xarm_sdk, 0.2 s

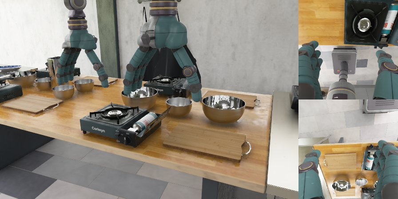R 565 -553 1093, 0 1 -100, 4 100 1, 202, tips 0 -119 232, 37 116 235, 0 116 235, -37 116 235. L 721 -78 1040, 0 0 -100, 1 -100 0, 202, tips 0 120 232, 37 -117 234, 0 -117 234, -37 -117 234. Camera -166 -869 1337, 84 42 -33, 44 -90 -2
right.set_servo_cartesian([564.7, -552.7, 1093.1, 179.4, -0.2, 177.9])
right.set_gripper_position(850)
right.move_thumb(0.0, -119.0, 232.1)
right.move_index(36.8, 116.3, 234.7)
right.move_middle(0.0, 116.3, 234.7)
right.move_ring(-36.8, 116.3, 234.7)
left.set_servo_cartesian([720.9, -78.3, 1039.6, 180.0, -0.1, 0.4])
left.set_gripper_position(850)
left.move_thumb(0.0, 119.6, 231.8)
left.move_index(36.8, -116.9, 234.5)
left.move_middle(0.0, -116.9, 234.5)
left.move_ring(-36.8, -116.9, 234.5)

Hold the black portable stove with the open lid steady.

right.set_servo_cartesian([583.9, -527.6, 1087.0, 176.7, 0.2, 169.9])
left.set_servo_cartesian([712.3, -66.3, 1030.9, 179.8, -1.1, 1.9])
